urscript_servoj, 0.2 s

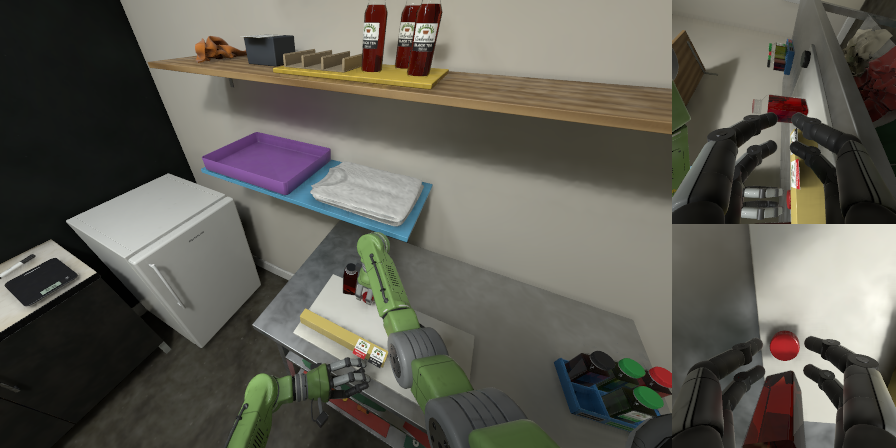R joints -8 34 10 53 34 -113 -106, 638 -137 62, 8 -4 -100, -86 50 -9, 46, tips 18 -31 147, 18 31 146, -18 31 147, -18 -31 146. L joints -8 -35 42 62 115 -85 -78, 358 -80 88, 17 -98 -10, -13 8 -99, 15, tips 19 16 147, 18 -15 147, -18 -15 147, -18 15 146. Torso joints 768. Base. Camera 118 -2 825, 76 -2 -65, -3 -100 0
servoj([-0.1326, 0.5851, 0.1705, 0.9229, 0.5879, -1.9635, -1.8469]) # right
rq_move(162) # right
set_thumb([0.018, -0.031, 0.147]) # right
set_index([0.018, 0.031, 0.146]) # right
set_middle([-0.018, 0.031, 0.147]) # right
set_ring([-0.018, -0.031, 0.146]) # right
servoj([-0.1341, -0.6034, 0.7359, 1.0839, 2.0116, -1.4876, -1.3659]) # left
rq_move(225) # left
set_thumb([0.019, 0.016, 0.147]) # left
set_index([0.018, -0.015, 0.147]) # left
set_middle([-0.018, -0.015, 0.147]) # left
set_ring([-0.018, 0.015, 0.146]) # left
set_torso([0.768])
set_base([0.000, 0.000, 0.0000])

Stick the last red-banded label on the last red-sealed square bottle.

servoj([-0.1312, 0.5924, 0.1647, 0.9151, 0.5833, -1.9546, -1.8521]) # right
rq_move(163) # right
set_middle([-0.018, 0.031, 0.146]) # right
servoj([-0.1330, -0.6011, 0.7350, 1.0820, 2.0120, -1.4888, -1.3661]) # left
set_thumb([0.019, 0.015, 0.147]) # left
set_ring([-0.018, 0.015, 0.147]) # left
set_base([0.000, 0.000, 0.0003])
